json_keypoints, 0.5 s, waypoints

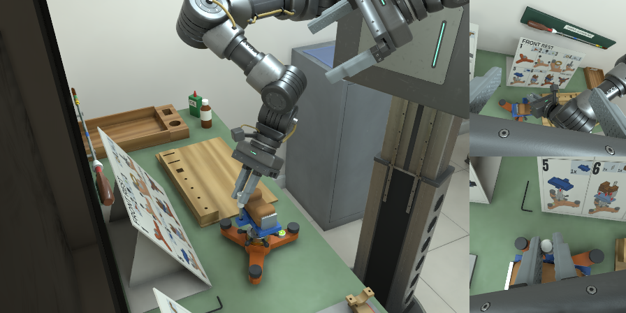R 505 -149 200, 59 -1 -81, -1 -100 0, 14. L 482 26 590, 51 -65 -56, -57 -75 34, 110. Base. Camera 1062 406 843, -58 -59 -56, -71 71 -2
{"right": {"points": [434.1, -148.0, 297.1, 505.3, -132.0, 200.4, 504.9, -166.3, 200.4]}, "left": {"points": [421.1, 104.4, 657.7, 445.3, -22.2, 612.7, 519.6, 74.7, 568.0]}, "base": [0.0, 0.0, 0.000]}

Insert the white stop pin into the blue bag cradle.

{"right": {"points": [434.5, -147.6, 284.2, 505.9, -135.0, 187.5, 505.5, -162.4, 187.6]}, "left": {"points": [420.9, 104.4, 657.7, 445.1, -22.2, 612.8, 519.5, 74.6, 568.1]}, "base": [-0.6, 0.0, 0.000]}
